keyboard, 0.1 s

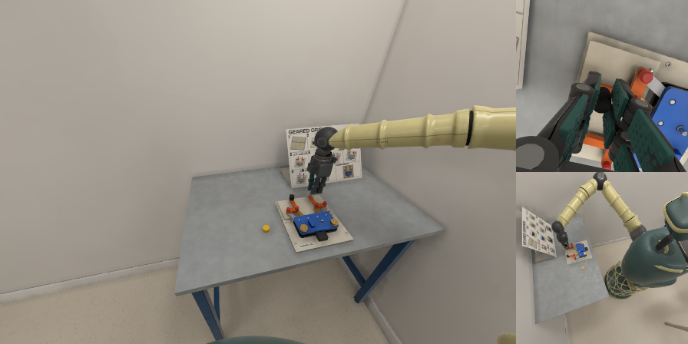R 250 485 579, 0 100 0, 21 -1 -98, 15. Base. Camera 577, 0 57 82, 100 0 0

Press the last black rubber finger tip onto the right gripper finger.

> a5 f1 w2 x15
